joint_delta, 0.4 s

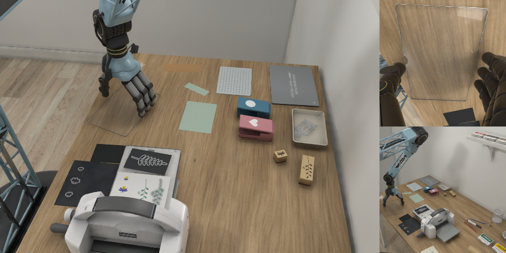R joints 3 72 35 133 62 -38 -28, 383 219 802, -1 0 -100, 95 -32 -1, 138, tips 0 -83 177, 30 79 178, 0 78 179, -30 78 178. Torso joints 690. Camera 735 -637 1557, -12 70 -70, 99 15 -1

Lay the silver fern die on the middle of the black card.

R501502498504491498507490t500508502i500495501m500495501r500495501
